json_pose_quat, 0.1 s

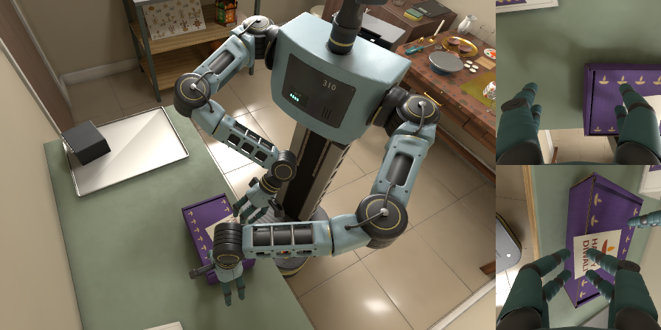R 390 14 889, 50 -15 -85, 82 -24 52, 21, tips 18 -18 131, 19 19 131, -19 19 131, -19 -19 131. L 555 90 900, 3 -2 -100, -41 -91 0, 112, tips 19 66 131, 19 -66 131, -19 -66 132, -19 66 131. Base. Camera 731 248 1723, -48 -34 -81, -65 76 7
{"right": {"position": [0.390, 0.014, 0.889], "rotation": [0.217, 0.769, 0.579, 0.162], "gripper": 0.021, "thumb": [0.018, -0.018, 0.131], "index": [0.019, 0.019, 0.131], "middle": [-0.019, 0.019, 0.131], "ring": [-0.019, -0.019, 0.131]}, "left": {"position": [0.555, 0.090, 0.900], "rotation": [0.005, 0.978, -0.209, 0.014], "gripper": 0.112, "thumb": [0.019, 0.066, 0.131], "index": [0.019, -0.066, 0.131], "middle": [-0.019, -0.066, 0.132], "ring": [-0.019, 0.066, 0.131]}, "base": [0.000, 0.000, 0.000]}

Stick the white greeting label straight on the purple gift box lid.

{"right": {"position": [0.391, 0.015, 0.877], "rotation": [0.267, 0.753, 0.566, 0.203], "thumb": [0.018, -0.019, 0.131], "ring": [-0.019, -0.019, 0.130]}, "left": {"position": [0.559, 0.097, 0.883], "rotation": [0.006, 0.977, -0.212, 0.018], "middle": [-0.019, -0.067, 0.132]}}
